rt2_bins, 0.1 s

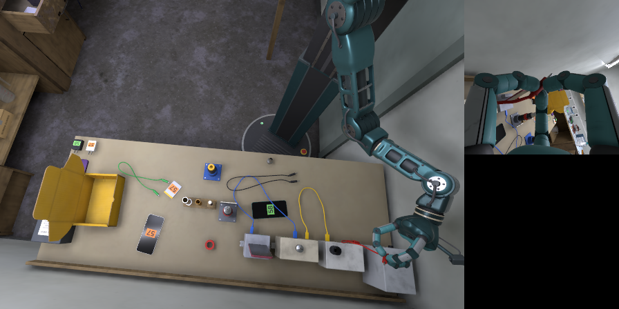R 511 441 433, 96 -26 -10, -17 -84 52, 8, tips 0 -12 136, 10 6 136, -12 7 136. Base. Camera 688 71 1072, -24 -17 -95, -61 80 1

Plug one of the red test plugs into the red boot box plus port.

0 126 127 128 128 128 128 255 128 128 128 128 128 128 128 128 128 128 128 128
